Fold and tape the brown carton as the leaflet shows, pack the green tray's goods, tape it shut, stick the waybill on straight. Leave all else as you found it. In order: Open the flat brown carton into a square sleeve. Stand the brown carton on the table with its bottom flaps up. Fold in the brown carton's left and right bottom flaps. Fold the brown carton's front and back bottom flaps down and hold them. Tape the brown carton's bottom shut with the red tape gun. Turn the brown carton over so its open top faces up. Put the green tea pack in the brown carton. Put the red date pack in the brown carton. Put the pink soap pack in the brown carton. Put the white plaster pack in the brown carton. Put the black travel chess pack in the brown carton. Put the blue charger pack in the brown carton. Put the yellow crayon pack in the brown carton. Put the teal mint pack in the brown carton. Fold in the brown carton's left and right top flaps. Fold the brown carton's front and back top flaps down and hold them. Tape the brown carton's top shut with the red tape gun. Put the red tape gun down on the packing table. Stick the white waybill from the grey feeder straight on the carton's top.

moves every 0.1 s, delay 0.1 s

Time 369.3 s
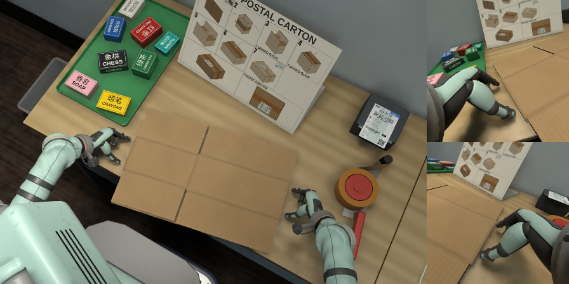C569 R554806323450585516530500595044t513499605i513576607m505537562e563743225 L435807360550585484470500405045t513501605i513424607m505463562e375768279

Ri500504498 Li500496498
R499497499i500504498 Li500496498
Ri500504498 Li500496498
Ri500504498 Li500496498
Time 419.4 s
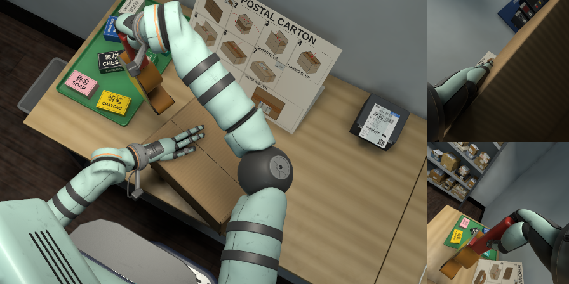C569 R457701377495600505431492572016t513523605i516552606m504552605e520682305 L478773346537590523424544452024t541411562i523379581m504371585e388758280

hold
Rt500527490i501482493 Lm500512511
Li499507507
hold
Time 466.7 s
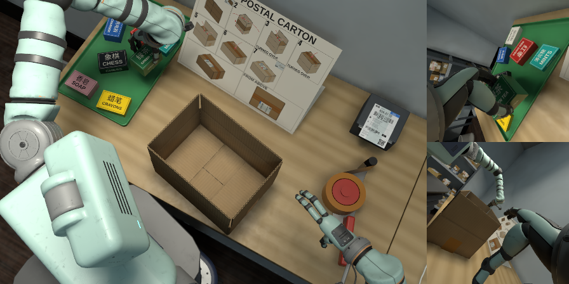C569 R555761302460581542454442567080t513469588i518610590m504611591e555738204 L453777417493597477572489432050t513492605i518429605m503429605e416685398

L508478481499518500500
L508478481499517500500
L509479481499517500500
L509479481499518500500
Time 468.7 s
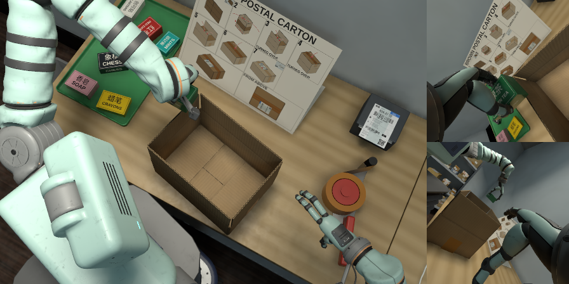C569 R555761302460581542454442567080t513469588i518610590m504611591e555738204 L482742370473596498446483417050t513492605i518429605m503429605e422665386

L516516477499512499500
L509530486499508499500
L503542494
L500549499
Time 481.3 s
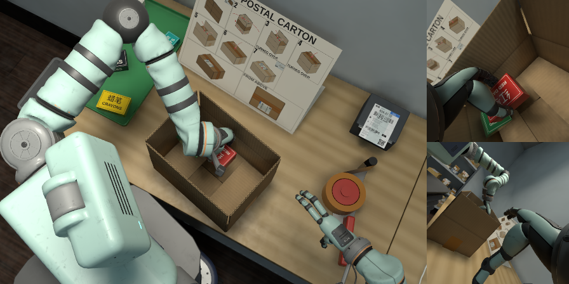C569 R555761302460581542454442567080t513469588i518610590m504611591e555738204 L504788351487598487435482426051t512494604i518430605m503430605e456700387

L498540500
L498528500
L499514500
L499503500
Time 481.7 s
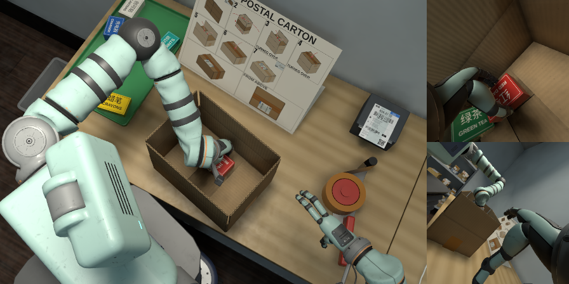C569 R555761302460581542454443567080t513469588i518610590m504611591e555738204 L503804351488598487435482426051t512494604i518430605m503430605e458711386

hold
hold
L499499500499500500500t501491500i499505500m501502500
L499498500t500497500i500502500m500501500
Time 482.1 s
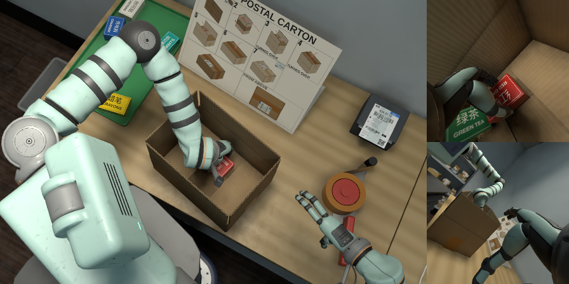C569 R555762302460581542454442567080t513469588i518610590m504611591e555738204 L504804351488598487435483426052t512495604i518431605m503430605e458711386

L499496500t500501500i500499500m500499500
L498490500t500501500i500499500m500499500
L498471500t500502500i500498500m500498500
L499452499t500502500i500498500m500497500
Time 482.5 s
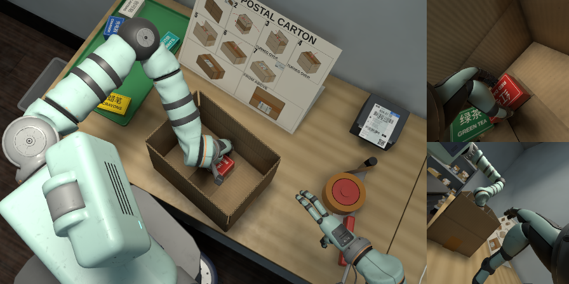C569 R555762302460581542454442567080t513469588i518610590m504611591e555738204 L504798351488598487435482426055t512497604i518429605m503429605e457706387

L498444499t500505500i500493500m500494500
L498444500t500506500i500491500m500492500
L499444500t500504500
L499444500m500496500
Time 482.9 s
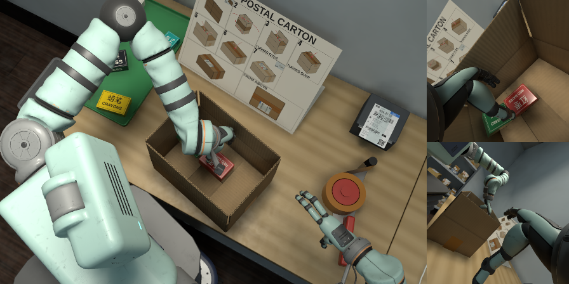C569 R555761302460581542454442567080t513469588i518610590m504611591e555738204 L503774351489598487435482426069t512502604i518420605m503421605e451687387

L498444500t501500500
L498445500
L494452503500503501500
L488461508499506501500
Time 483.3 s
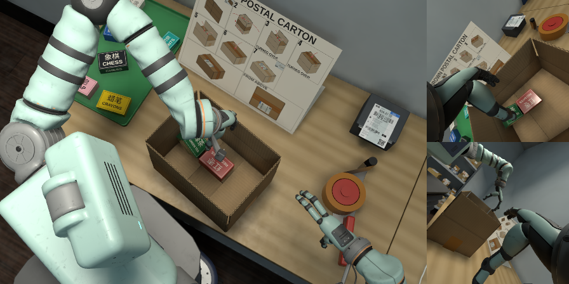C569 R555761302460581542454442567080t513469588i518610590m504611591e555738204 L503751351488598487434482427070t513502604i518420605m503420605e441672385

L478476515498510501500
L469489522498515501500
L465496526497517501500
L464499526497518502500
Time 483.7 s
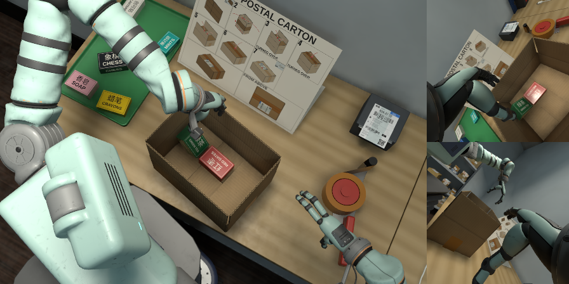C569 R555761302460581542454442567080t513469588i518610590m504611591e555738204 L491744359484598486421479443070t513502604i518420605m503420605e419675393

L464499525497518502500
L465499524497518501500
L466500524497519502500
L467501523497519502500
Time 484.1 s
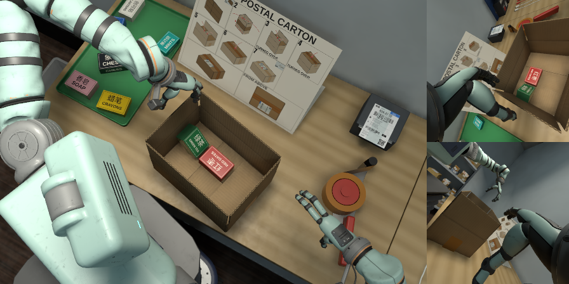C569 R555761302460581542454442567080t513469588i518610590m504611591e555738204 L475745370479597486408475468070t513502604i518420605m503420605e394683395

L469503521497518502500
L472505519498518502500
L474507517498519502500
L476509515497519501500
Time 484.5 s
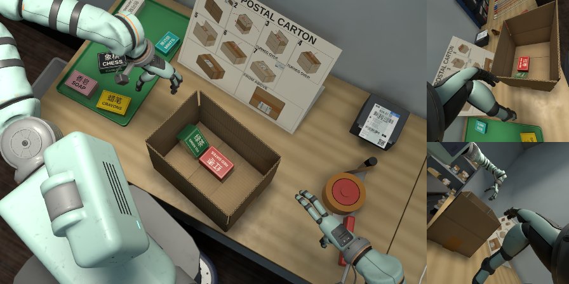C569 R555761302460581542454442567080t513469588i518610590m504611591e555738204 L462747378473596489404473496070t513502604i518420605m503420605e379688392

L478510513497518501500
L480510511498517502500
L487506506499511501500
hold
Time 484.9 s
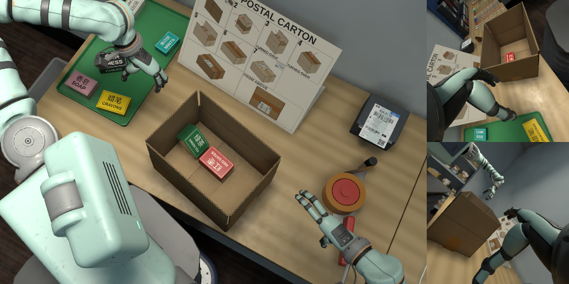C569 R555761302460581542454443567080t513469588i518610590m504611591e555738204 L454751383470595491406472519070t513502604i518420605m503420605e374690390

hold
hold
hold
hold
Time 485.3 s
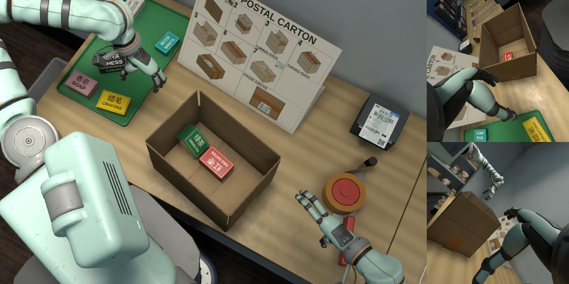C569 R555761302460581542454443567080t513469588i518610590m504611591e555738204 L454751383470595492406472519070t513502604i518420605m503420605e374690390

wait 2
L491505503498508501500
L483511507497516502500
L481513510497518501500
L481513510497518501500
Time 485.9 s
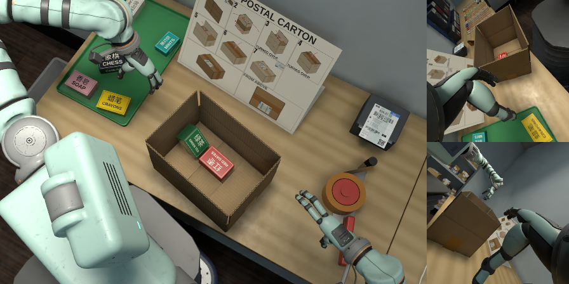C569 R555761302460581542454442567080t513469588i518610590m504611591e555738204 L449755385467594494411471534070t513502604i518420605m503420605e373692390

L481513509497518501500
L481513509497518501500
L481513509498518502500
L481514509498518502500e504501503
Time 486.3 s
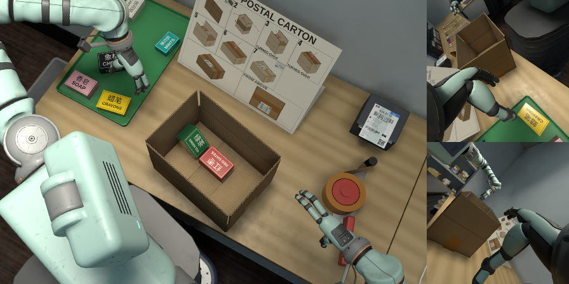C569 R555761302460581542454443567080t513469588i518610590m504611591e555738204 L441761390465594498424473559070t513502604i518420605m503420605e373694390

L482514509497518501500
L482513509497518501500
L481513508497518502500
L481513508497518502500
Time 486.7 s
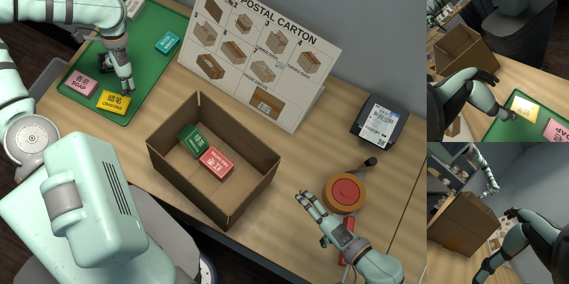C569 R555761302460581542454443567080t513469588i518610590m504611591e555738204 L433768394464593504444475579070t513502604i518420605m503420605e374695391

L482513509498519501500
L482513509498519501500
L481513508497518502500
L481513509497518502500
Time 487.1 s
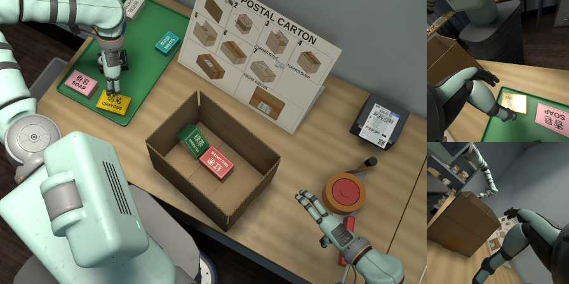C569 R555761302460581542454443567080t513469588i518610590m504611591e555738204 L425774398464593510469478593070t513502604i518420605m503420605e376698393

L481513509497518501500
L481513509498518501500
L481513508498518501500
L481513508497518501500
